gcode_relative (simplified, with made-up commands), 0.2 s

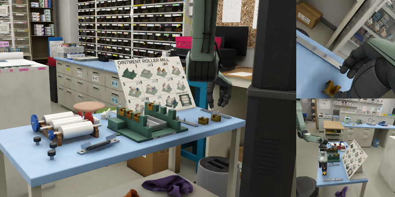R 136 -544 83, 1 1 -100, -55 -84 -1, 41, tips 19 26 149, 30 86 150, 8 86 150, -14 49 80. Base. Camera -135 867 420, 39 -89 -22, -92 -40 2

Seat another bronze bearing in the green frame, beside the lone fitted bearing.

G91 G1 X-2.7 Y-1.4 Z-13.3
